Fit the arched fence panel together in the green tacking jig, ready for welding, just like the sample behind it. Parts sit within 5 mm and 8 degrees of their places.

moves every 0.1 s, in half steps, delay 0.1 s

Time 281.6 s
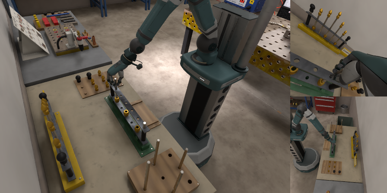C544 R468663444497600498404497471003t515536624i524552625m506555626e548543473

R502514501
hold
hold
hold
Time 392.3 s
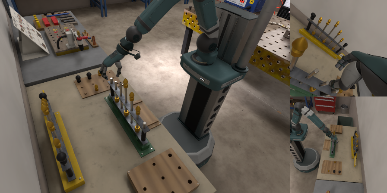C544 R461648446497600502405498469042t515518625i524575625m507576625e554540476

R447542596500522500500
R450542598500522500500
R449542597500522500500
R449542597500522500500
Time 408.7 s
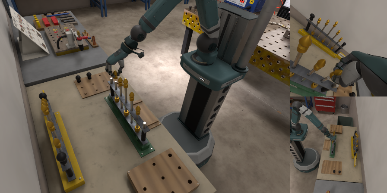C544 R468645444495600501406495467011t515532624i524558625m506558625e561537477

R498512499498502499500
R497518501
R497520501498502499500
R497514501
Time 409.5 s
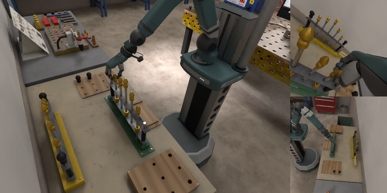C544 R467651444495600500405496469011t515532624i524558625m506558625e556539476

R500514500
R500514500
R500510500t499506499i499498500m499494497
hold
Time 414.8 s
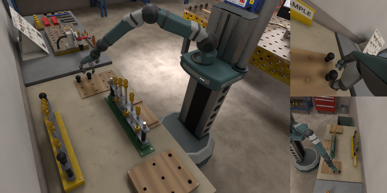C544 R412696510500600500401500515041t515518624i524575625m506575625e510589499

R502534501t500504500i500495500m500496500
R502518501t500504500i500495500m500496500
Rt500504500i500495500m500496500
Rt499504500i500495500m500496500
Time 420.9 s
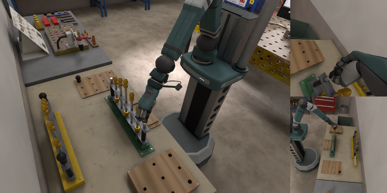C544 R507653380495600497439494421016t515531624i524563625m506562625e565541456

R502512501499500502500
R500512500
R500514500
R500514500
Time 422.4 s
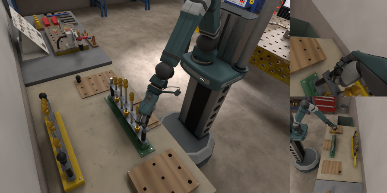C544 R507659380494600496439493421019t514529624i524564625m506564625e562543452

Rt500482500i500517500m500518500
Rt501484500i500515500m500515500
Rt501489500
hold
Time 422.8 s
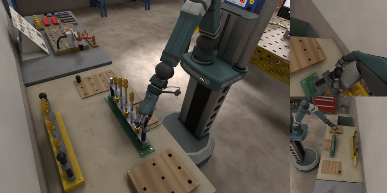C544 R507659380494600496439493421051t515514625i524580625m506579625e562543452

hold
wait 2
R499496502
R495476502500502500500
R486454504
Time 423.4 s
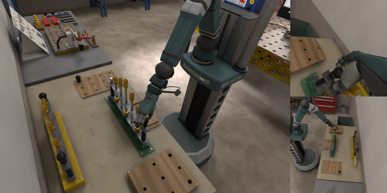C544 R506658380494600496438493422052t515513625i524581625m506580625e563542453

R472430510501506498500
R456418517501510498500
R434422528501514498500
R420438538501518498500
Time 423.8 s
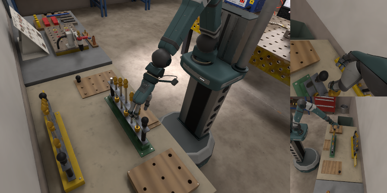C544 R498642384495600497433494426052t515513625i524581625m506580625e565539460

R411460549501520498500
R406476558500520500500
R406490567500522500500
R408502572500522500500
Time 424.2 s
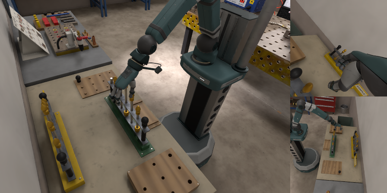C544 R477636397496600498421495439052t515513625i524581625m506580625e561539464

R412510577500522500500
R414514581500522500500
R419520585501522498500
R422524587500520500500
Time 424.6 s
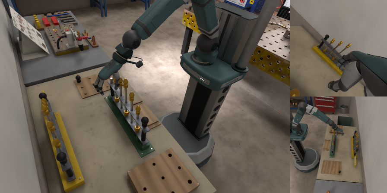C544 R462639411496600499413496451052t515513625i524581625m506580625e553542466

R426528589500520500500
R430532589500520500500
R432532590500520500500
R434534591500520500500
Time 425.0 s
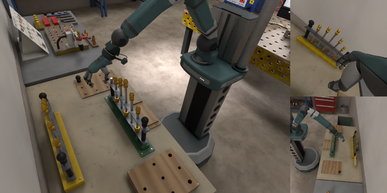C544 R447645429497600499407497464052t515513625i524581625m506580625e544546469

R435534592500520500500
R437536593500518500500
R439538594501518498500
R439538594501518498500
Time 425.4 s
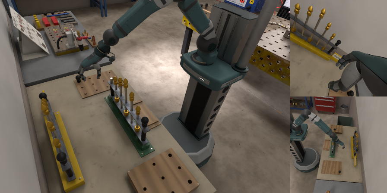C544 R434653448498600500403498478052t515513625i524581625m506580625e534553474

R440538592500518500500
R440540592500516500500
R441542591500516500500
R439542590500516500500
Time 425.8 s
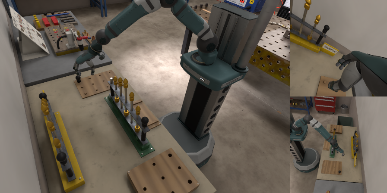C544 R421661467499600500400499490052t515513625i524581625m506580625e524562480

R440544588500514500500
R441546586502514501500
R439550585499514502500
R439552581499512502500
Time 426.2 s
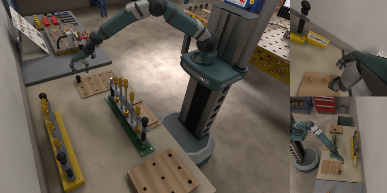C544 R407672487500600500400500503052t515513625i524581625m506580625e515576487

R442562576500510500500
R450568566500510500500
R461562549
R473546533501504503500
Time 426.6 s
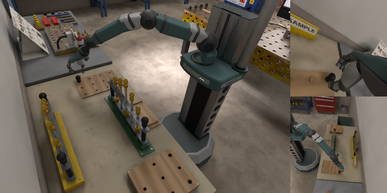C544 R397685499501600500400501509052t515513625i524581625m506580625e507596493

R487524516
hold
R500500500
R500500500
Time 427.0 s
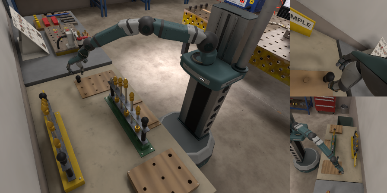C544 R396687501500600500400500509052t515513625i524581625m506580625e506601494

R500502500t500506500i500495500m501496500
R500512500
R500526500i500495500m500496500
R500542500t500505499i500495500m500496500
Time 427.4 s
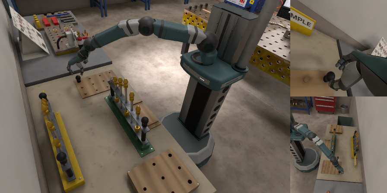C544 R396690501500600500400500509043t515518625i524576625m507577625e506603494

R500552500t500504499i500495500m500496500
R500546500t500504500i500495500m500496500
R500534500t500503500i500495500m500496500
R500518500i500496500m500496500
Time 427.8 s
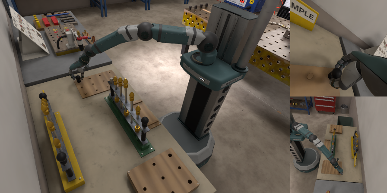C544 R396699501500600500400500509033t516523624i524570625m506572625e505610494

Rt499503500i500495500m500496500
Rt499503500i500495500m500496500
Rt500503500i500495500m500496500
Rt500504500i500495500m500496500
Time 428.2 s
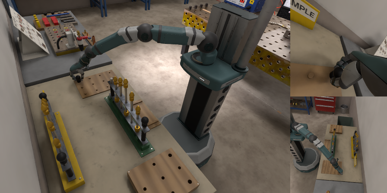C544 R396700501500600500400500509025t515526624i524564625m506567625e505611494

Ri500495500m500496500
Rt500504500i500495500m500496500
Rt500499500i499500500m500496500
Rm500496500
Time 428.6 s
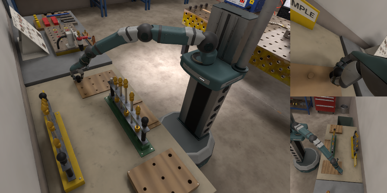C544 R396700501500600500400500509019t515528624i525561626m506562625e505611494

Rm500496500
Rt500505499i500496499m500501500
Rt501509499i500494499m500500499
Rt500506499i500496499m500501499
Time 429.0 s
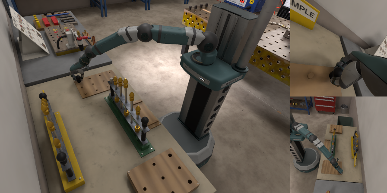C544 R396700501500600500400500509018t515528624i524561625m506562625e505611494

R500498500t500505499m500499499
R501480498503498504500t500505499i499496499m500498500
R504456497505494507500t501506499i499495499
R515428490505494507500m500497499
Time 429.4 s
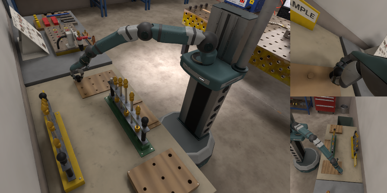C544 R396696501497600502400497507017t515529624i524561626m507562625e506605494

R529414481503496504500t501507498
R545418468502496501500t501508498i499494498
R562430459500494500500
R573438451500494500500m499497499
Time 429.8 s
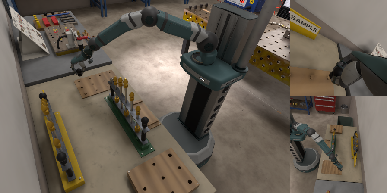C544 R405680495494600503400494503017t515529624i524561626m507561625e512582491

R576442449499492497500
R577448447499492497500
R577452447499492497500
R578452445499490497500
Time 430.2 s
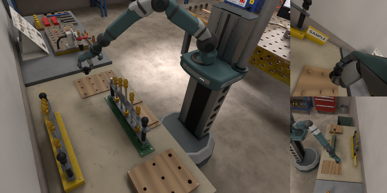C544 R421669484494600502400494497016t515529624i524560626m506561625e523564487

R578452445501490498500
R579454443501490498500
R579454443499490497500
R579454443499488497500
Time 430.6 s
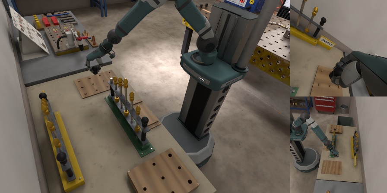C544 R438659472494600502401494490016t515529624i524560626m506561625e536550483

R579456443501488498500
R578462445498488499500
R575468448498488499500
R559478455499490497500
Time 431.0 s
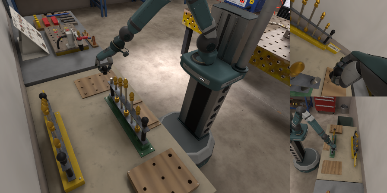C544 R454651462494600502402494481016t515529624i524560626m506561625e550541480

R541486468499492497500
R521494482
hold
hold
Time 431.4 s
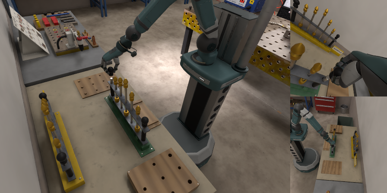C544 R460650458494600501403495478016t515529624i524560626m506561625e554539479

R499500497
hold
hold
R500502500
R500508500500498500500
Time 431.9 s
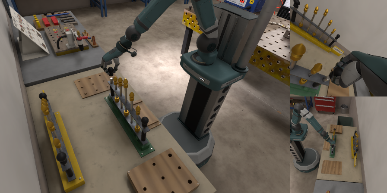C544 R460650457495600501403495478016t515529624i524560626m506561625e554539479

R501514498503498499500
R499518497
R498516499501498498500t502508498i498493498
R500514500
